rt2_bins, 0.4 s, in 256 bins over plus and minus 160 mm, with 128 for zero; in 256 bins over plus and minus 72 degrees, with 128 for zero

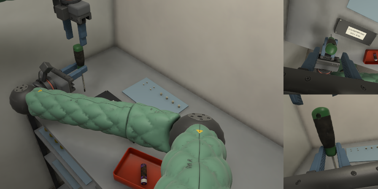R 872 54 188, 87 -49 0, -49 -87 0, 26. L 876 54 298, 0 0 -100, -49 -87 0, 52. Base. Camera 208 -237 698, 74 8 -67, 14 -99 4

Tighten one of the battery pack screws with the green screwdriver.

0 128 128 128 128 128 128 254 129 127 86 128 128 128 134 128 128 128
